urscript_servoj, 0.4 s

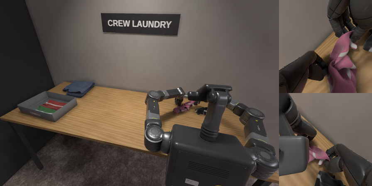R joints 104 21 -86 65 -105 59 -146, 708 -60 63, -1 11 -99, 96 28 2, 0, tips 14 49 120, 25 53 124, 3 56 125, -13 50 121, -28 52 109. L joints 108 15 -103 61 74 -52 46, 727 65 15, 2 0 -100, -99 16 -2, 0, tips 12 -45 122, 16 -55 125, 3 -51 123, -13 -49 122, -28 -51 110. Torso joints 154. Base. Camera -371 187 733, 84 22 -50, 27 -96 2
servoj([1.8109, 0.3628, -1.5081, 1.1405, -1.8375, 1.0253, -2.5469]) # right
rq_move(255) # right
set_thumb([0.014, 0.049, 0.120]) # right
set_index([0.025, 0.053, 0.124]) # right
set_middle([0.003, 0.056, 0.125]) # right
set_ring([-0.013, 0.050, 0.121]) # right
set_little([-0.028, 0.052, 0.109]) # right
servoj([1.8764, 0.2677, -1.8057, 1.0596, 1.2895, -0.9159, 0.7998]) # left
rq_move(255) # left
set_thumb([0.012, -0.045, 0.122]) # left
set_index([0.016, -0.055, 0.125]) # left
set_middle([0.003, -0.051, 0.123]) # left
set_ring([-0.013, -0.049, 0.122]) # left
set_little([-0.028, -0.051, 0.110]) # left
set_torso([0.154])
set_base([0.000, 0.000, 0.0000])

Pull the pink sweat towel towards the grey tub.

set_thumb([0.019, 0.072, 0.108]) # right
set_index([0.020, 0.038, 0.117]) # right
set_middle([0.004, 0.047, 0.121]) # right
servoj([1.8767, 0.2691, -1.8057, 1.0587, 1.2913, -0.9185, 0.7970]) # left
set_thumb([0.019, -0.072, 0.108]) # left
set_index([0.019, -0.034, 0.116]) # left
set_middle([0.005, -0.044, 0.120]) # left
set_ring([-0.013, -0.048, 0.122]) # left
set_little([-0.028, -0.050, 0.110]) # left
